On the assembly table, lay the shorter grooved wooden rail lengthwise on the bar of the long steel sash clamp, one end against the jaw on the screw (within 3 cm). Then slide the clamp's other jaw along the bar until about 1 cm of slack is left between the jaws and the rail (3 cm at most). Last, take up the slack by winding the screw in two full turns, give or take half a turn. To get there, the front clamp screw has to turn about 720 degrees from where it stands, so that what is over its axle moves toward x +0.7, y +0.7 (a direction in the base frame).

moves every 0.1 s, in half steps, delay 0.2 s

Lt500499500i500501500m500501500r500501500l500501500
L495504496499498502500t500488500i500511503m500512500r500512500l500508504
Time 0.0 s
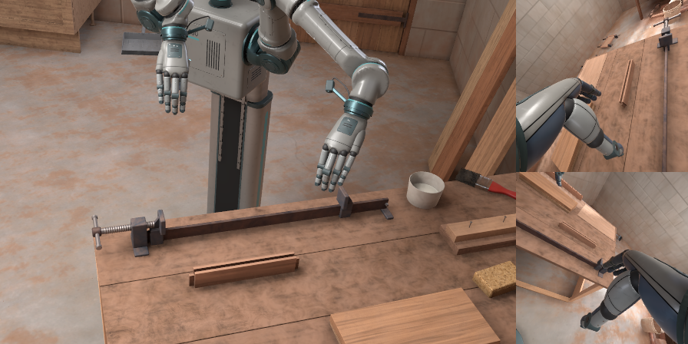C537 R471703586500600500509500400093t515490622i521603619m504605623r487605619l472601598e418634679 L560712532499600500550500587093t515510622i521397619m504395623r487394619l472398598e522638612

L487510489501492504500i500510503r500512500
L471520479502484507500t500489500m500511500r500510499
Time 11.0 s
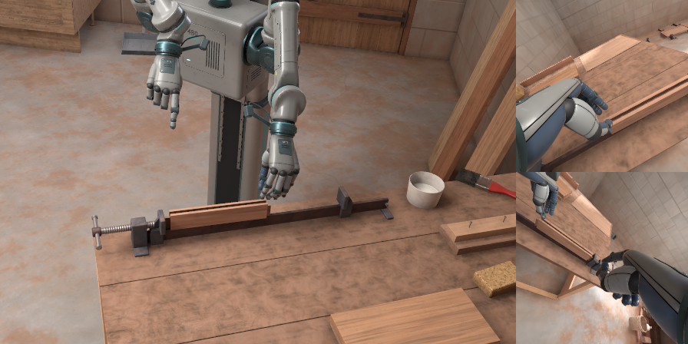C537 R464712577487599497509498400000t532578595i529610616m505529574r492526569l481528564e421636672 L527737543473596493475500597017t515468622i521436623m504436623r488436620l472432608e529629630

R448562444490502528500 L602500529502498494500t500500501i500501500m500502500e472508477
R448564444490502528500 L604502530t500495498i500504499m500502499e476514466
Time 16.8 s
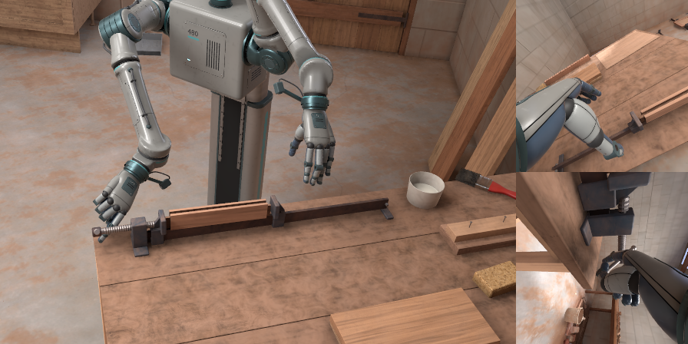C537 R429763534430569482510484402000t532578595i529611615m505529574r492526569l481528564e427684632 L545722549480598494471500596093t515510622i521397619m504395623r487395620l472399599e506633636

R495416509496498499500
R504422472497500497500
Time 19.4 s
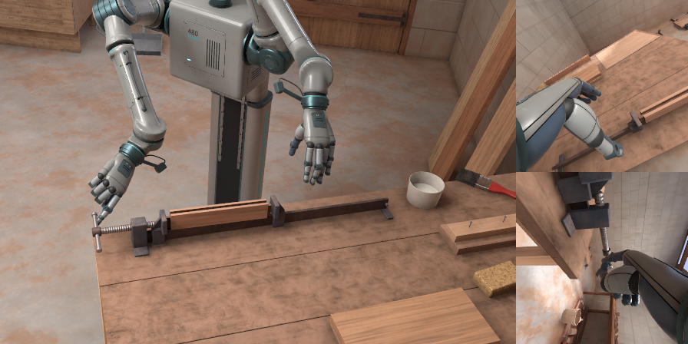C537 R426754538431569479511482402000t532578595i530610616m505529574r492526569l481528564e423672637 L545722549480598494471500596093t515510622i521397619m504395623r487395620l472399599e506633636

R524498438i499502499
R527492482i500502499
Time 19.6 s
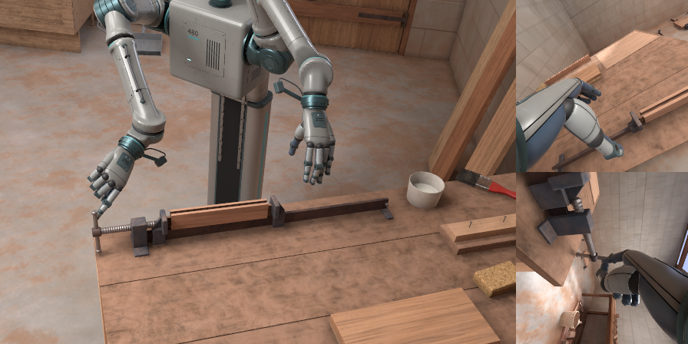C537 R427746534432570478512481403000t532578595i530610616m505529574r492526569l481528564e425672636 L545722549480598494471500596093t515510622i521397619m504395623r487395620l472399599e506633636

R530474530i500502499e495466513
R511478572500500500500i501500500
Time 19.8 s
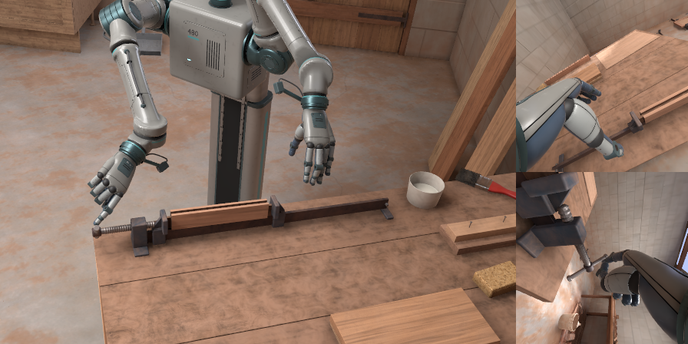C537 R430745525432570478512480403000t532578595i528609616m505529574r492526569l481528564e429678633 L545722549480598494471500596093t515510622i521397619m504395623r487395620l472399599e506633636

R491504592504502501500
R486550571
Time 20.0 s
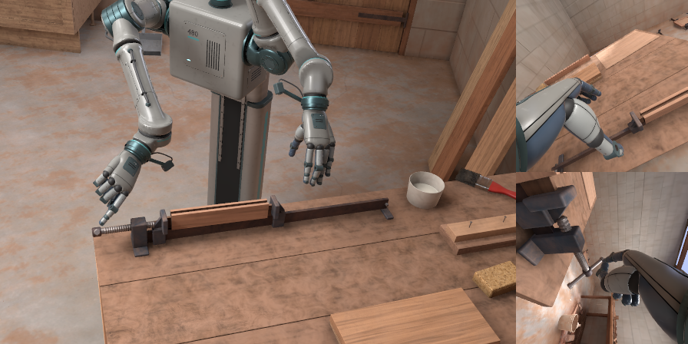C537 R433742527432570477512480403000t532578595i528611615m505529574r492526569l481528564e429674634 L545722549480598494471500596093t515510622i521397619m504395623r487395620l472399599e506633636

R490586535506504502500
R501588485
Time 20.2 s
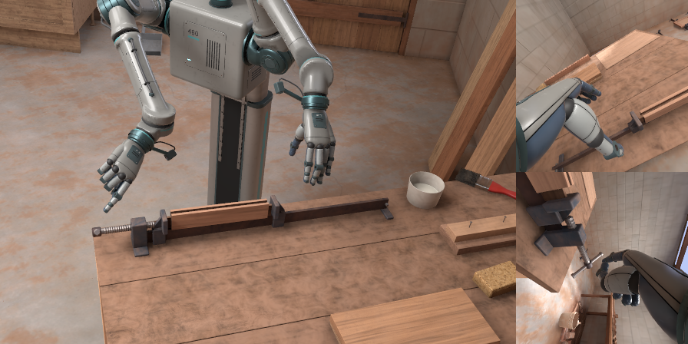C537 R432742537432569478512480403000t532578595i529611616m505529574r492526569l481528564e426667638 L545722549480598494471500596093t515510622i521397619m504395623r487395620l472399599e506633636

R508570452505502504500
R491556452
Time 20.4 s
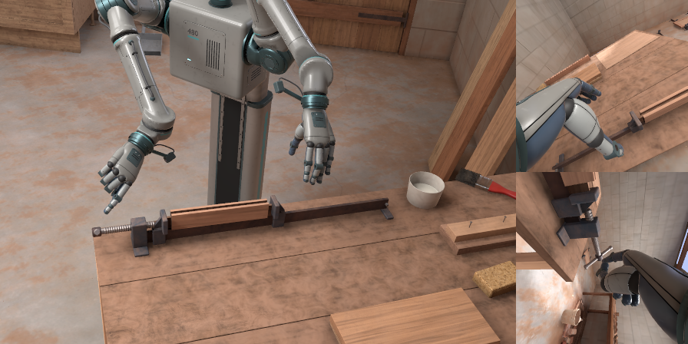C537 R431751542431569479511482402000t532578595i529611616m505529574r492526569l481528564e426669637 L545722549480598494471500596093t515510622i521397619m504395623r487395620l472399599e506633636

R471542469
R467510503
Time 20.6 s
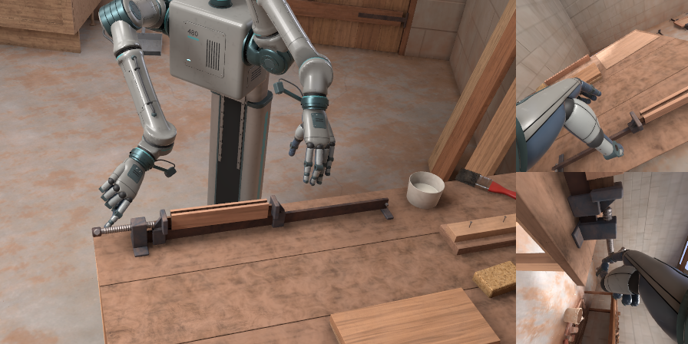C537 R432758537430569481510484402000t532578595i529611616m505529574r492526569l481528564e429677633 L545722549480598494471500596093t515510622i521397619m504395623r487395620l472399599e506633636

R476478532496498499500
R487448538494498498500e465442526
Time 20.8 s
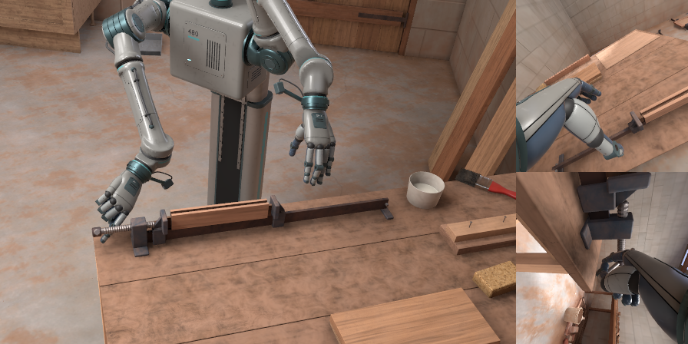C537 R429763533430569482510485402000t532578595i529611616m505529574r492526569l481528564e430683632 L545722549480598494471500596093t515510622i521397619m504395623r487395620l472399599e506633636

R494432523497498497500
R499428496
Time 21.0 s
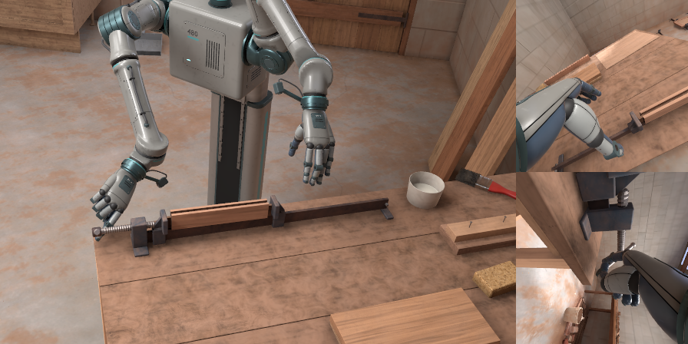C537 R426762536430569481511484402000t532578595i530611615m505529574r492526569l481528564e427679633 L545722549480598494471500596093t515510622i521397619m504395623r487395620l472399599e506633636

R506432470499500497500i498500500
R511452455496500499500 L501500498
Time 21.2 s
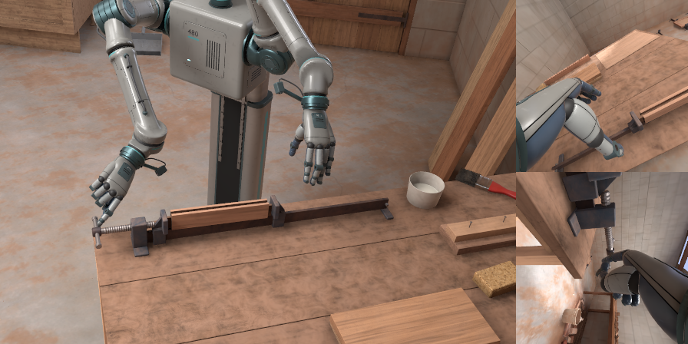C537 R426755539431569479512482402000t532578595i530611616m505529574r492526569l481528564e423673636 L545722549480598494471500596093t515510622i521397619m504395623r487395620l472399599e506633636

R512472453496500499500
R509490469
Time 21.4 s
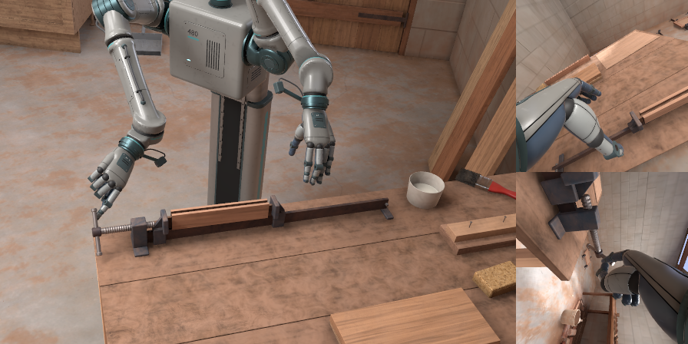C537 R426749537431570479512482402000t532578595i530610616m505529574r492526569l481528564e424671637 L545722549480598494471500596093t515510622i521397619m504395623r487395620l472399599e506633636

R504496489
Ri500502499
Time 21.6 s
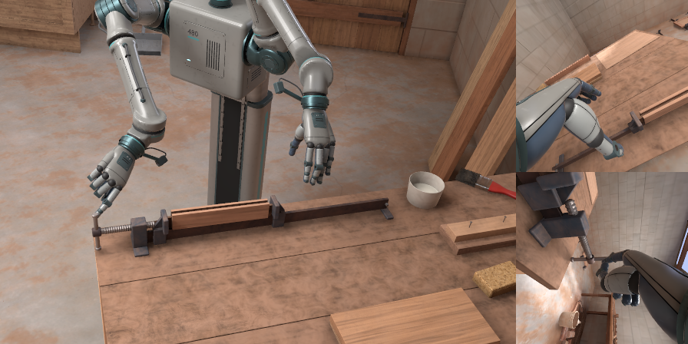C537 R428744531432570478512480403000t532578595i528609616m505529574r492526569l481528564e426672636 L545722549480598494471500596093t515510622i521397619m504395623r487395620l472399599e506633636

Ri500503499
Ri500502499
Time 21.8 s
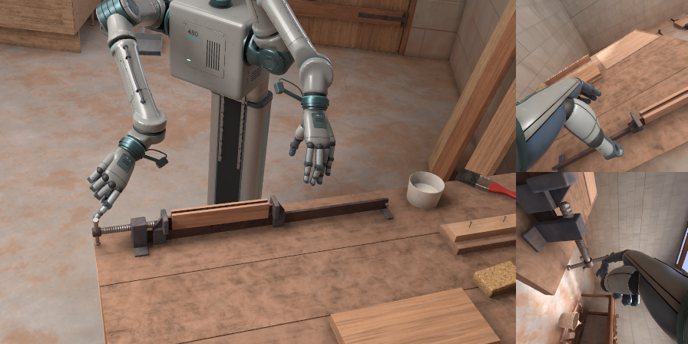C537 R428743530432570478511480403000t532578595i528609616m505529574r492526569l481528564e426673635 L545722549480598494471500596093t515510622i521397619m504395623r487395620l472399599e506633636

R506494506i501502499
R514486515
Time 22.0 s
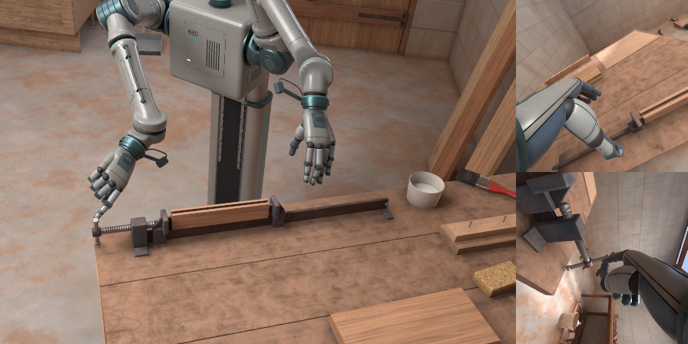C537 R428743530432570478512480403000t532578595i528610616m505529574r492526569l481528564e426673636 L545722549480598494471500596093t515510622i521397619m504395623r487395620l472399599e506633636

R524474528i501500500
R532462535i500499500
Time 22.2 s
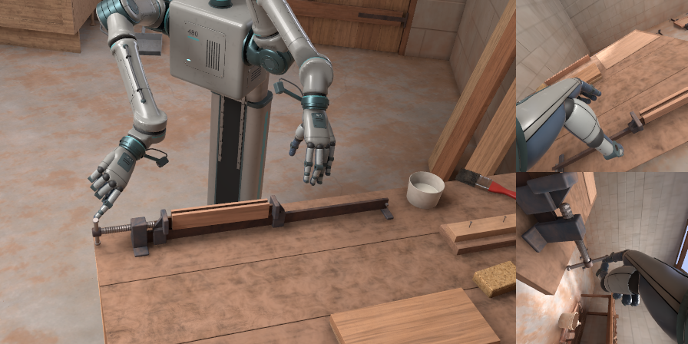C537 R429743530432570478512480403000t532578595i528611615m505529574r492526569l481528564e426672636 L545722549480598494471500596093t515510622i521397619m504395623r487395620l472399599e506633636

R531446532
R530432530i500499500
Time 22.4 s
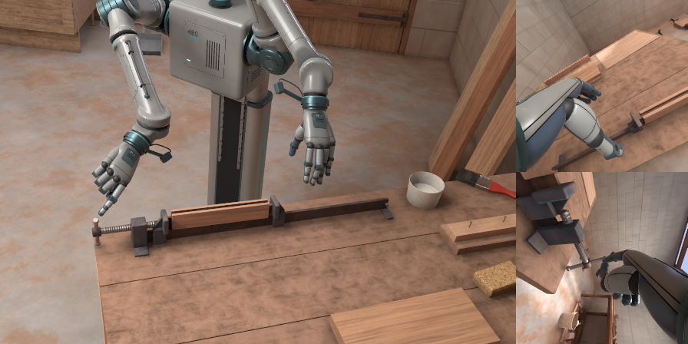C537 R430741532432570477512480403000t532578595i529612615m505529574r492526569l481528564e427669637 L545722549480598494471500596093t515510622i521397619m504395623r487395620l472399599e506633636

R527428524
R528428523
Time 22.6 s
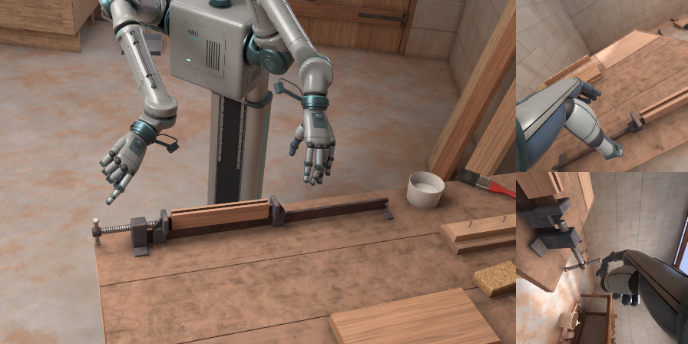C537 R434736536432570477512480403000t532578595i529611615m505529574r492526569l481528564e427664640 L545722549480598494471500596093t515510622i521397619m504395623r487395620l472399599e506633636

R519446517
R511464510
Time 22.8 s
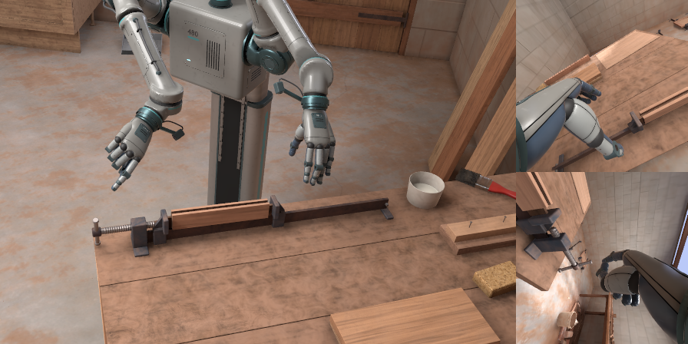C537 R438726539432570477512480403000t532578595i529610615m505529574r492526569l481528564e428658643 L545722549480598494471500596093t515510622i521397619m504395623r487395620l472399599e506633636

R505484504
hold
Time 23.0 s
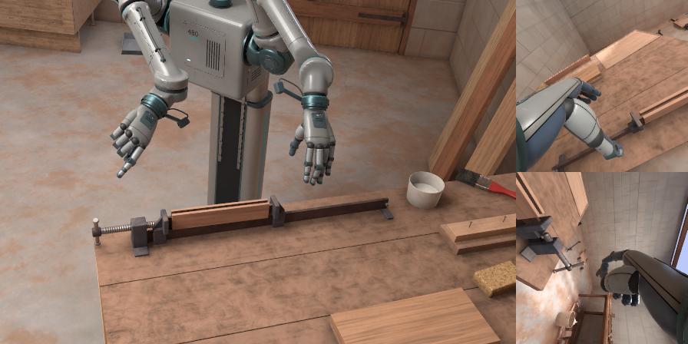C537 R440720542432570477512480403000t532578595i529610615m505529574r492526569l481528564e429655646 L545722549480598494471500596093t515510622i521397619m504395623r487395620l472399599e506633636

hold
hold
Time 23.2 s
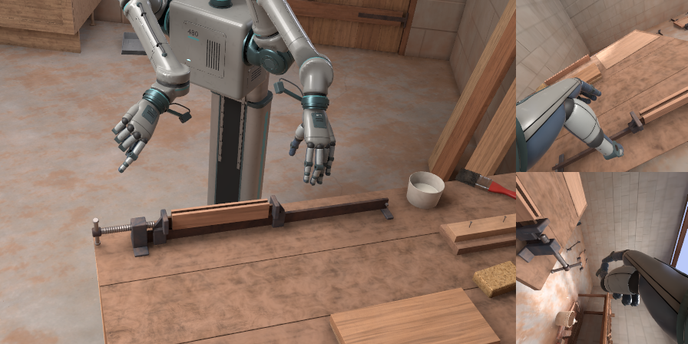C537 R441718542432570477512480403000t532578595i529610615m505529574r492526569l481528564e429654646 L545722549480598494471500596093t515510622i521397619m504395623r487395620l472399599e506633636

hold
hold
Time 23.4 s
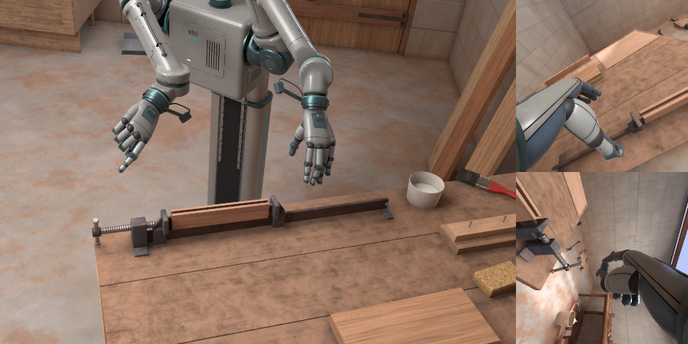C537 R441718542432570478512480403000t532578595i529610615m505529574r492526569l481528564e429654646 L545722549480598494471500596093t515510622i521397619m504395623r487395620l472399599e506633636

hold
hold
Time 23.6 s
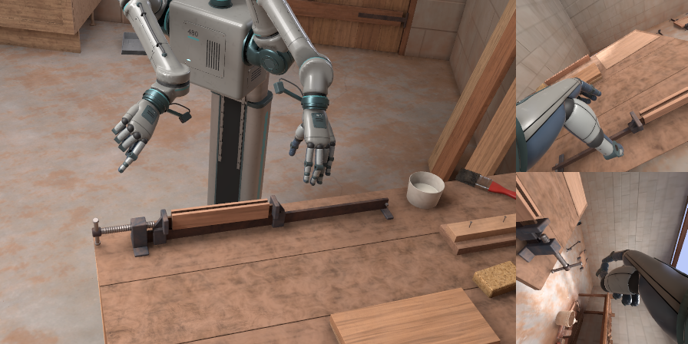C537 R441718542432570478512480403000t532578595i529610615m505529574r492526569l481528564e429654646 L545722549480598494471500596093t515510622i521397619m504395623r487395620l472399599e506633636

hold
hold
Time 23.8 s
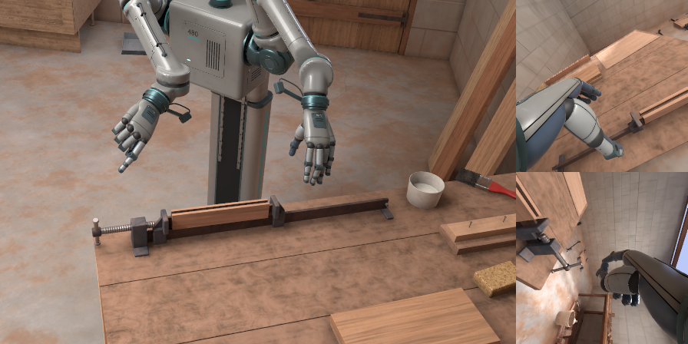C537 R441718542432570478512480403000t532578595i529610615m505529574r492526569l481528564e429654646 L545722549480598494471500596093t515510622i521397619m504395623r487395620l472399599e506633636

hold
hold
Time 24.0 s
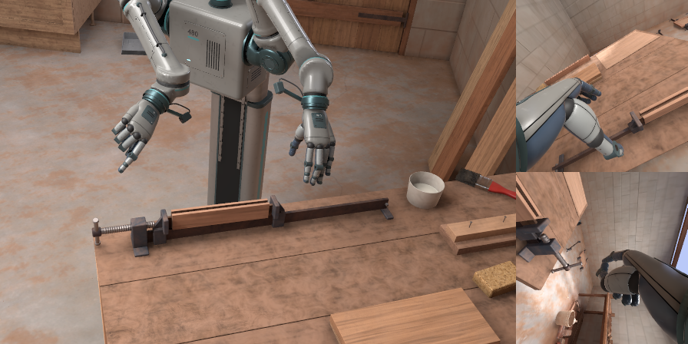C537 R441718542432570478512480403000t532578595i529610615m505529574r492526569l481528564e429654646 L545722549480598494471500596093t515510622i521397619m504395623r487395620l472399599e506633636

done
